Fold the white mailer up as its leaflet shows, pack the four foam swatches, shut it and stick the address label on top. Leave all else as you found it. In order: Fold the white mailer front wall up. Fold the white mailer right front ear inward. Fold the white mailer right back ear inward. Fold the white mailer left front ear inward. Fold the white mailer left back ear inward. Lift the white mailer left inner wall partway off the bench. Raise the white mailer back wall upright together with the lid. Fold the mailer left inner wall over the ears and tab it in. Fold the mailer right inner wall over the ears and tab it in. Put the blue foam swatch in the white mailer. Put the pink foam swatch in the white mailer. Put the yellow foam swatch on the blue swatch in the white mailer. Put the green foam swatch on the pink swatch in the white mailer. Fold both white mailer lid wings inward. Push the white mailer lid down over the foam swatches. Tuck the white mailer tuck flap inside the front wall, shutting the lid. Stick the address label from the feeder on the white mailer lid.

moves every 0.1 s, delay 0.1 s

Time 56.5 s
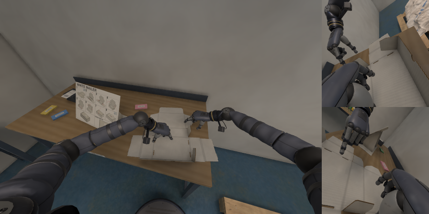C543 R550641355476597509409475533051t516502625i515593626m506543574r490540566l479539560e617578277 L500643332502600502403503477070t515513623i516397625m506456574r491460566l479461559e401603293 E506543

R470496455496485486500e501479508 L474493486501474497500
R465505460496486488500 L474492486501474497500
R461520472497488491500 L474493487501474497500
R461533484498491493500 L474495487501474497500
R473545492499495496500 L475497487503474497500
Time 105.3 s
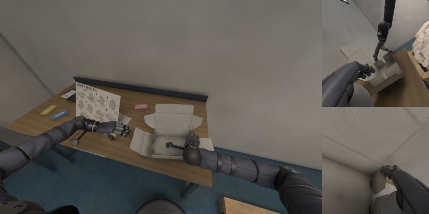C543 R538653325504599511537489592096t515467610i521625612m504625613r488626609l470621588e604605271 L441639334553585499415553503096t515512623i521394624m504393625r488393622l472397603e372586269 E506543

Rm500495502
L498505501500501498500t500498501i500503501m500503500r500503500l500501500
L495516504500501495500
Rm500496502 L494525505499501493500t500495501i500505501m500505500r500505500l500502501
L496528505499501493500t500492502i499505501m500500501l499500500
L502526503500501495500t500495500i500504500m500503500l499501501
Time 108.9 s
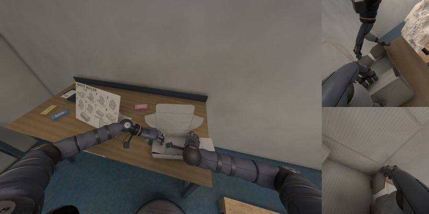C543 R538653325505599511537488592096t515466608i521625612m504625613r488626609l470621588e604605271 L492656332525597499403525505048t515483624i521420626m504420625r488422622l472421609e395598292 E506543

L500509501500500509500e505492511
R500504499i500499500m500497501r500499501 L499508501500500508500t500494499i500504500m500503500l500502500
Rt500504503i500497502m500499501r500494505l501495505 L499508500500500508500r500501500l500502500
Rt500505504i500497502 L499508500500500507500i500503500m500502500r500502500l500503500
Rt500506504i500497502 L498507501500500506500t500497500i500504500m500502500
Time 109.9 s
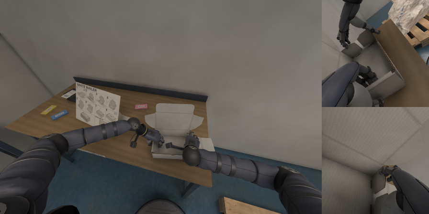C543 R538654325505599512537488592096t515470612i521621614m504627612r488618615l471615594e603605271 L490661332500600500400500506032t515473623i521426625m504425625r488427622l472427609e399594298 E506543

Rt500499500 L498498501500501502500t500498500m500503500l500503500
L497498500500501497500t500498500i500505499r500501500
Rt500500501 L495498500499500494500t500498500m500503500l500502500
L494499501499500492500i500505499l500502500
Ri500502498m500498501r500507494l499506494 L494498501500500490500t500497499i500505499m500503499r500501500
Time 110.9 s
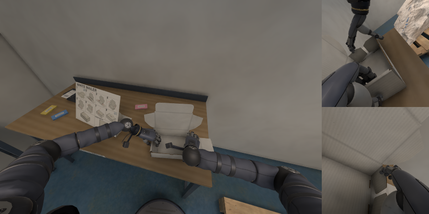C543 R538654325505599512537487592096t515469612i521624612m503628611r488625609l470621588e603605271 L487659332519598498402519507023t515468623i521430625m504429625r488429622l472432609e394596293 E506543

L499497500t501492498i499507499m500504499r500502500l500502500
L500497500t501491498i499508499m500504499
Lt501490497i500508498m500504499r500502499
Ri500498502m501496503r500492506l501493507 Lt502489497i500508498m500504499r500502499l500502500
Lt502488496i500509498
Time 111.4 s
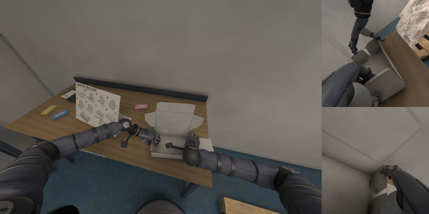C543 R538654325505599512537488592096t515468612i521623613m503628611r488624610l471620590e603605271 L487658332522598498403522507018t515466623i521433625m504432625r488432621l472433610e393596291 E506543

Lt502487496m500504499r500501500
Lt502485495i500510497l501503499
Lt502484495i500511497m500505499
Lt502483494i500512497r500502500
L500499500t502481493m500506498l500501500
Lt502480492i499513496
Lt503479492i499514496m501507498r500503499
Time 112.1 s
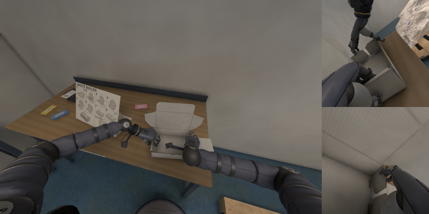C543 R538654325505599512537487592096t515468612i521622614m503628612r488617615l471614595e603605271 L487658332522598498403522507017t515466623i522434625m504433625r488433621l472434609e393596291 E506543

Lt503478491i499515495l500502500
hold
Lt503475490i499516495m500508498
L500499500
L500498500
L500498501
hold
L500499501500499499500
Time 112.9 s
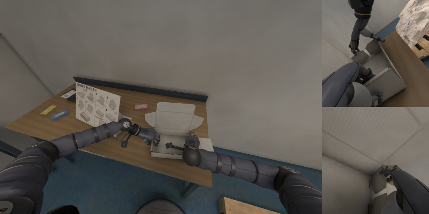C543 R538654325505599512537487592096t515468612i521622614m503628612r488617615l471614595e603605271 L487657332522598498403522507016t515465623i521434625m504434626r487433621l472434610e393596291 E506543

hold
hold
hold
L500498500
hold
hold
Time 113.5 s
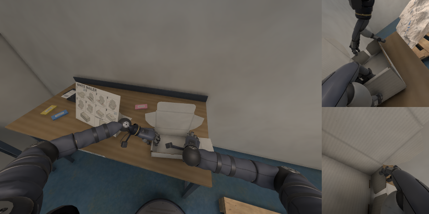C543 R538654325505599512537487592096t515468612i521622614m503628612r488617615l471614595e603605271 L487656332522597498403522507016t515465623i521434625m504434626r487433621l472434610e393596291 E506543

Lt503476490m500508497l501503499
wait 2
L499501501500500495500
L498502501499500489500l500502500
L498503500499499486500
L498503501499499486500
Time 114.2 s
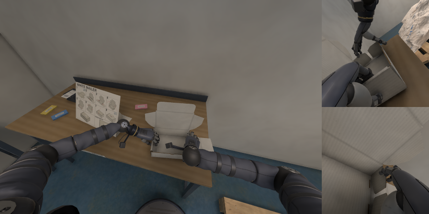C543 R538654325505599512537487592096t515468612i521622614m503628612r488617615l471614595e603605271 L487657332534594497406534507015t515465623i521435625m504434626r487433621l472433610e392599287 E506543

Ri500503498m501497501r500505497l500505495 L498503501499499486500e501513487
Rr500508494l499507493 L499503501500499487500
L500502501500499491500
Lt502479492l501506499
Rm499494502
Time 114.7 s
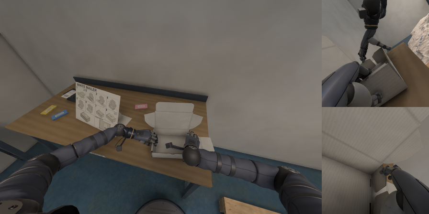C543 R538654325505599511537488592096t515468612i521624612m505630611r488625609l471620590e603605270 L487658332549587496413549507011t516463622i521436625m504436625r487434621l472432610e393604283 E506543

Rm499493503
Rm499493503
Rm499493504
Rm499492504
Rm499492504 L501499500500499502500t501484494i500511496m500503498r500501500l500503499
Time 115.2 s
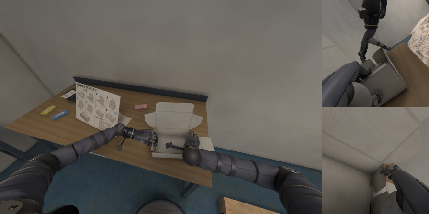C543 R538654325505599512537488592096t515468612i521624612m504628611r488625609l471620589e603605271 L487658332548588496413548507011t516463622i521437625m504436625r487435621l472432610e393604283 E506543

Rm500491504 L503500500500499509500t500488496i500509497m500502499
L504500500501499515500t500490497i500507497l500504499
Rm500492504 L505501499501499517500t500492498i500506498m501501499r500500501l500503500
Rt500500499 L505502499501499517500t500493498i500505498l500501500
L504503499501500517500i500504499r500501500l500501500
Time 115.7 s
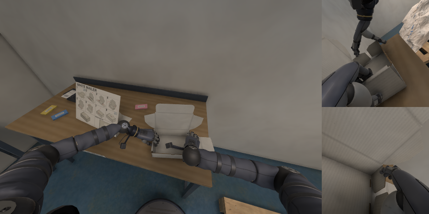C543 R538654326505599512537487592096t515468612i521624612m504624613r488625609l471620589e604605271 L487659332524597498403524507012t515465623i521438625m504437624r487435622l472435609e393597291 E506543

L504504500501500515500t500491498i499505499m500501500e508486519
L503505500501500512500
L502507500500500510500i500504499
L502510500500500508500t500492498
Rm500496502 L501511500500500506500t500493498
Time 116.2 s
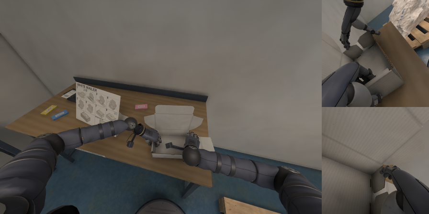C543 R538654326505599512537487592096t515468611i521624612m504624614r488625609l471620589e604605271 L488661333503600500400503507013t515465624i521438625m504437624r487436621l472436609e398592299 E506543

L500511500
L500510500t500492497
Rm501497501 Lt500491497m500500501
L499506499
Lt501491498
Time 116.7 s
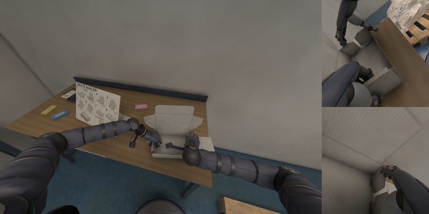C543 R538654326505599512537487592096t515468611i521624612m504624613r488625609l471620589e604605271 L488663333500600500400500507014t515466624i521437625m504436625r487436621l472436609e399592299 E506543

hold
Rm500498501 L499504499t502484495i499508498m500503499r500501500
L500503499499500499500t503474489i499513496m500506497r500503499l500501500
L500502499499500495500
Rm500498502 L499500499499500490500t503474488i499514495m500506497
L497499499499500487500t503476489i499514495m500506498
L496499500499500485500t503479491i499515495m500506498r500502500
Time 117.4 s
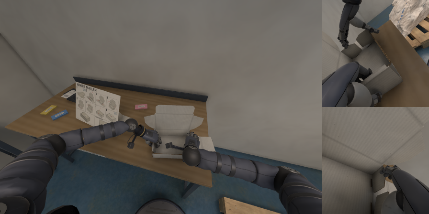C543 R538654325505599511537488592096t515468611i521624612m504625613r488625609l471620589e603605270 L488662332510599499401510506007t515460622i521438624m504438624r487437621l472437609e396595295 E506543

L497499501499500487500t503482492r501503500
hold
L500500501500499498500i500515495m500506498r500504499l501502500
hold
L500499500
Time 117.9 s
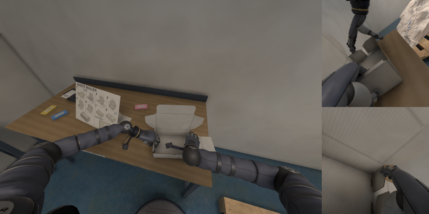C543 R538654325505599511537488592096t515468611i521624612m504626613r488625609l471620589e603605271 L488662332524597498403524506004t515459622i521440625m504439624r488439621l473436609e394597291 E506543

L500499500500500502500
L502501500501500508500
L504503500501500513500
L505503499501499515500e510487519
L505504499501499516500e513488520
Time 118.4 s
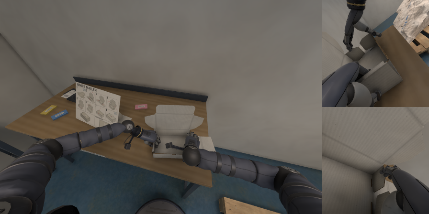C543 R538654325505599511537488592096t515468611i521624612m504626613r488625609l471620589e604605271 L488663332510599499401510507004t515459622i521441625m504440624r487440621l473438609e397593297 E506543

Rm500496501 L504505500501500516500t502480492i499513495m500503499e516491519
L504507500500500515500
Rm500495501 L502507500500500509500
Lt503478490i499511496
L500506500
